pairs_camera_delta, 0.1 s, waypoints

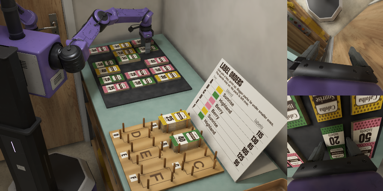R 11 -287 1913, 0 79 61, -33 -58 75, 69. L -593 -237 1758, 0 79 61, -84 -34 43, 94. Base. Camera 1831, 0 -79 -62

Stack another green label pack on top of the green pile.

R: position x=+0 y=+0 z=+1 rotation rx=+0.5 ry=-0.1 rz=-0.2 grip=-40 | L: position x=+0 y=+0 z=+0 rotation rx=+0.0 ry=-0.2 rz=-0.1 | base forward=+1 left=+0 turn_left=+0.0
